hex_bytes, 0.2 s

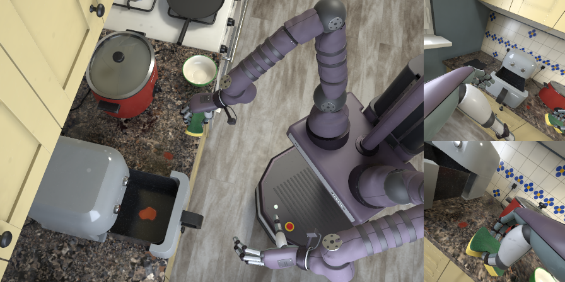R -24 1434 660, -25 96 -9, -97 -25 3, 31, tips 17 13 140, 21 59 141, 4 58 141, -13 55 137, -27 55 121. L 165 1236 231, -40 58 71, 86 -4 51, 114, tips 15 24 137, 21 -109 141, 4 -109 141, -13 -110 136, -28 -111 118. Camera 1536, 3 93 38, 100 -3 0

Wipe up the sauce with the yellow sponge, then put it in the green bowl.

9B88DC6E56DB8657F5D888087EC80080380D7FF8008008008008008008008008007FD8007FC800800800000800800800800800800800800800800800800800800800
